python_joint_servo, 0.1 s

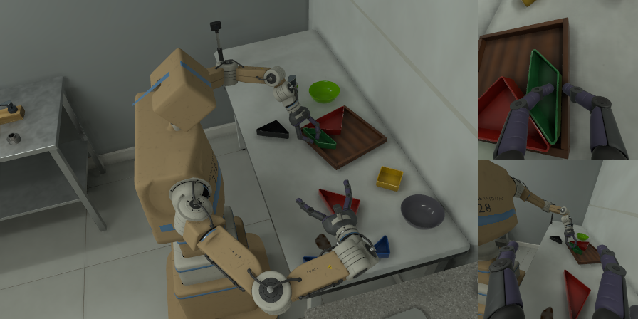R joints 74 60 -61 79 -61 70 121, 410 -233 305, -10 99 -7, 99 11 13, 126, tips 0 -74 146, 0 74 147. L joints 60 48 -60 86 -56 -7 134, 524 244 44, 41 -47 -78, -89 -41 -21, 13, tips 0 15 145, 0 -15 147. Torso joints 423. Base. Camera 152 -960 1290, 3 68 -73, 98 -16 -11
right.servo_j([1.289, 1.042, -1.059, 1.387, -1.062, 1.218, 2.120])
right.gripper.move(0.126)
right.move_thumb(0.000, -0.074, 0.146)
right.move_index(0.000, 0.074, 0.147)
left.servo_j([1.047, 0.830, -1.042, 1.496, -0.980, -0.126, 2.338])
left.gripper.move(0.013)
left.move_thumb(0.000, 0.015, 0.145)
left.move_index(0.000, -0.015, 0.147)
torso.move(0.423)
base.move(0.000, 0.000, 0.000)

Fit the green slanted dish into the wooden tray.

right.servo_j([1.285, 1.043, -1.054, 1.391, -1.061, 1.217, 2.122])
right.move_thumb(0.000, -0.072, 0.146)
right.move_index(0.000, 0.071, 0.147)
left.servo_j([1.046, 0.827, -1.044, 1.493, -0.981, -0.127, 2.337])
left.gripper.move(0.022)
left.move_thumb(0.000, 0.023, 0.148)
